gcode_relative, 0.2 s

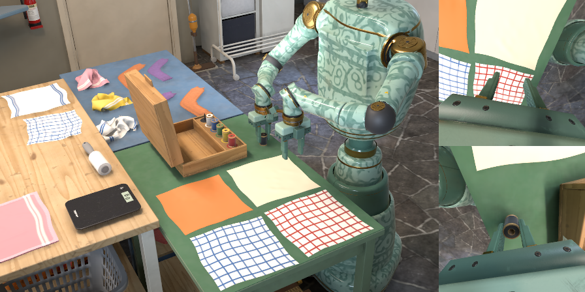R 334 -196 829, 2 0 -100, 100 0 2, 29. L 418 142 969, -1 0 -100, -100 -1 1, 51. Base. Camera 1296 1447 1966, -36 -77 -52, -89 45 -5

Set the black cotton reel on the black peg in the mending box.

T1 G91 G1 X-0.6 Y0.7 Z8.0 A0.0 B0.0 C0.0 S21.2
